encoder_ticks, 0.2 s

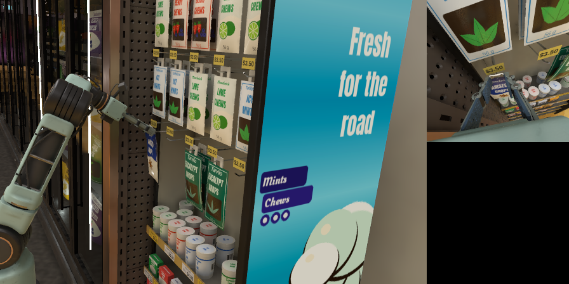R joints -158 -25 -87 98 -83 75 -92, 524 305 1382, 85 -3 -53, -4 -100 -1, 34. Torso joints 430. Camera -23 -944 1681, 54 81 -24, 84 -54 7
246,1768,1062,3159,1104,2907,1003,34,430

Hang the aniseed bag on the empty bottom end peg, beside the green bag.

262,1780,1083,3169,1115,2911,1007,31,430
